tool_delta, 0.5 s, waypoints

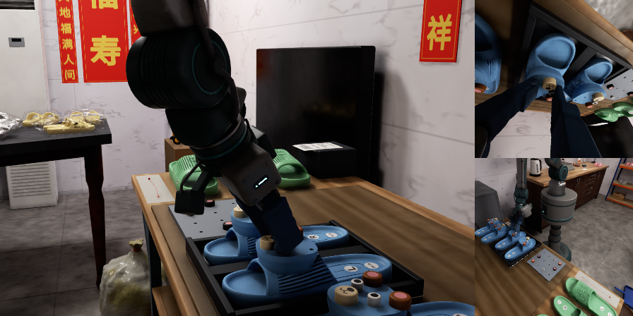R 43 216 566, 40 81 43, -50 -21 84, 27. Camera 322, 0 22 98, 100 0 0

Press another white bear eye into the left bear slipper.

R494502493500500500498
